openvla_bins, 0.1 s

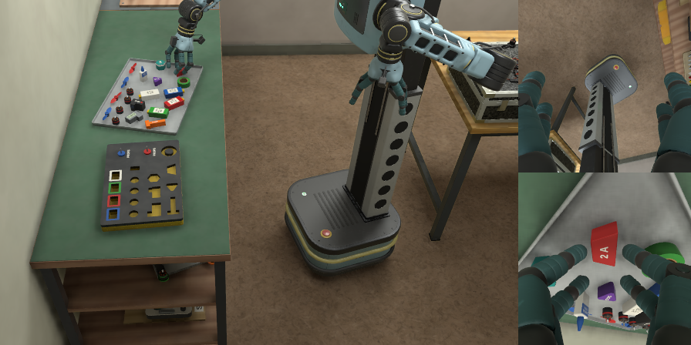R -305 -388 2057, -30 81 50, 61 56 -56, 33, tips 19 -25 131, 19 25 131, -19 25 131, -19 -25 131. L 316 -188 1463, -3 72 70, -95 -23 20, 112, tips 19 66 131, 19 -66 131, -19 -66 131, -19 66 131. Base. Camera 2046, 3 -72 -70

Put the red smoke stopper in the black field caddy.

128 128 128 128 128 128 70 128 130 128 128 126 128 128 126 128 128 130 128 128 128 128 128 128 128 255 128 128 128 128 128 128 128 128 128 128 128 128 128 128 128
